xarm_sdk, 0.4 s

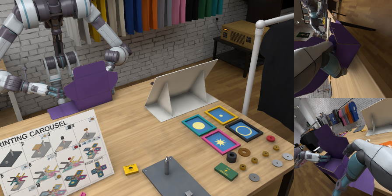R 596 -191 116, -16 83 -53, 97 24 9, 119, tips 22 -37 136, 30 117 154, 6 119 154. L 663 101 37, 70 5 -71, -3 100 4, 21, tips 22 -39 153, 30 -83 154, 6 -78 154. Base. Camera 2092 -444 907, -74 43 -52, 52 85 -4
right.set_servo_cartesian([595.7, -191.1, 116.5, 170.6, -57.5, 111.9])
right.set_gripper_position(850)
right.move_thumb(22.0, -37.2, 136.4)
right.move_index(29.5, 117.4, 154.5)
right.move_middle(6.0, 118.8, 154.2)
left.set_servo_cartesian([663.3, 101.2, 37.1, 177.0, 44.6, 179.4])
left.set_gripper_position(153)
left.move_thumb(21.8, -38.8, 153.3)
left.move_index(30.2, -82.7, 154.3)
left.move_middle(6.0, -78.4, 154.5)
base.move(0.0, 0.0, 0.0)

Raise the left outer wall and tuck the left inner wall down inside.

right.set_servo_cartesian([582.7, -179.7, 140.5, 165.5, -43.3, 124.6])
right.move_index(29.5, 100.2, 154.6)
right.move_middle(6.0, 100.7, 154.2)
left.set_servo_cartesian([666.1, 100.6, 27.4, 176.6, 48.5, 179.2])
left.set_gripper_position(122)
left.move_thumb(21.0, -45.3, 153.3)
left.move_index(30.2, -82.9, 154.3)
left.move_middle(6.0, -80.0, 154.5)
base.move(-0.1, 0.0, 0.0)
